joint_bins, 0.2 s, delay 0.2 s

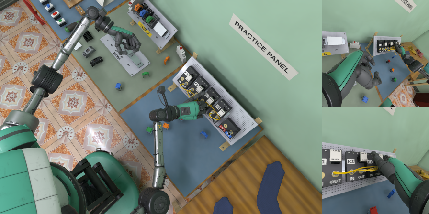R joints 70 11 -61 74 -8 -81 97, 718 -62 126, 57 1 -82, 65 -62 44, 0, tips 65 96 80, 23 53 79, 5 55 84, -12 51 79, -29 49 69. L joints 79 39 -30 46 102 -93 14, 615 271 242, -37 -80 -48, -93 29 23, 12, tips 18 -28 106, 18 -66 108, 6 -44 74, -10 -40 66, -22 -39 60. Torso joints 217. Base. Camera 382 -212 1125, 19 23 -95, 77 -64 0

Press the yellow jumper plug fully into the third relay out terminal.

128 127 128 127 128 128 128 0 128 128 128 128 128 128 128 128 128 128 128 128 128 128 128 128 128 128 128 128 128 128 31 128 128 128 128 128 128 128 128 128 128 128 128 128 128 128 128 128 128 128
